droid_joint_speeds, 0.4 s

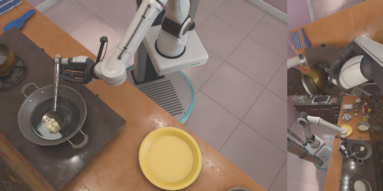R joints 54 12 111 -85 80 -123, 153 -570 258, -46 -89 -5, -41 26 -87, 1, tips 21 53 176, 30 75 179, 6 75 178, -18 75 173, -39 77 155. Torso joints 478. Camera 826 -488 1122, -43 21 -88, 32 94 6

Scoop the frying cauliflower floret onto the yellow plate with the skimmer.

[0.00, 0.00, 0.00, 0.00, 0.00, 0.00, 1.00, 0.007, 0.072, -0.025, -0.005, -0.039, -0.014, 0.000, -0.008, -0.009, 0.002, -0.010, -0.004, -0.001, -0.009, 0.000, 0.000]
